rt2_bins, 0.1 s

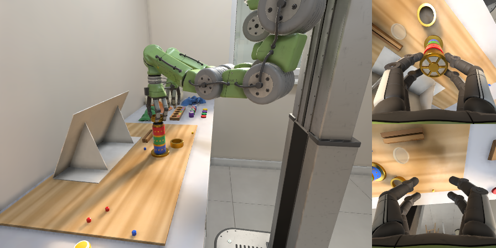R 485 -344 981, 0 0 -100, -6 -100 0, 60, tips 19 -38 146, 18 38 147, -18 38 147, -18 -38 147. L 497 -80 989, 0 0 -100, -66 75 0, 39, tips 19 27 146, 18 -28 146, -18 -29 146, -18 28 146. Base. Camera 232 729 1260, 16 -93 -34, -99 -16 -2

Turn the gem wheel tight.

0 128 128 128 128 128 128 133 128 128 128 128 128 128 128 128 128 128 128 128 128 128 125 128 128 128 205 128 128 128 128 128 128 128 128 128 128 128 128 128 128 128
